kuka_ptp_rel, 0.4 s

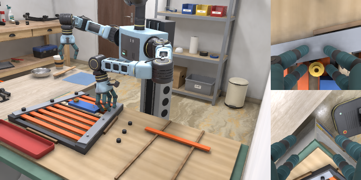R joints 112 64 -93 118 -74 100 75, 400 -241 198, 0 0 -100, -94 34 0, 60, tips 19 -38 131, 19 38 131, -19 37 131, -19 -38 131. L joints 82 56 -86 118 -97 104 86, 392 247 61, -11 24 -96, 91 42 0, 22, tips 18 19 131, 19 -19 131, -19 -23 131, -19 25 131. Torso joints 657. Base. Camera 903 1178 587, -54 -75 -38, -82 57 4

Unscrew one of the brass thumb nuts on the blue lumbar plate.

R: PTP_REL {A1 0.08, A2 0.21, A3 0.06, A4 0.28, A5 0.05, A6 0.03, A7 0.08}
L: PTP_REL {A1 0.01, A2 0.02, A3 0.02, A4 0.19, A5 0.00, A6 0.02, A7 0.17}
L: GRIP(0.0)
L: SET_thumb({thumb_x 0.0, thumb_y -9.2, thumb_z -3.2})
L: SET_index({index_x 0.0, index_y 13.2, index_z -5.2})
L: SET_middle({middle_x 0.0, middle_y 14.4, middle_z -5.4})
L: SET_ring({ring_x 0.0, ring_y -13.6, ring_z -4.8})
